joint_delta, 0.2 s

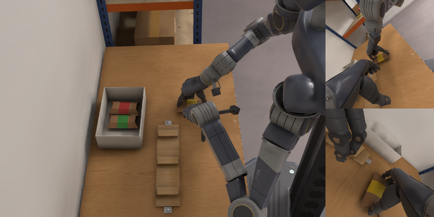R joints 58 41 -110 118 8 -80 57, 397 -94 770, 0 0 -100, 99 12 0, 63, tips 15 -7 124, 15 98 125, 6 44 65, -10 41 58, -21 40 52. L joints 61 47 -90 123 61 -76 -14, 345 69 845, 0 0 -100, -37 93 0, 84, tips 15 3 124, 21 -96 125, 4 -96 125, -13 -97 121, -27 -96 106. Torso joints 515. Base. Camera 249 951 1993, 16 -63 -76, -98 -19 -5

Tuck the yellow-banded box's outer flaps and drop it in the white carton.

R502500499500499501500485t501542501i502459499m500501498r499501499l500501499 L500500500500500500500499t500500500i500499500m500501500r500501500l500498500 B500500500
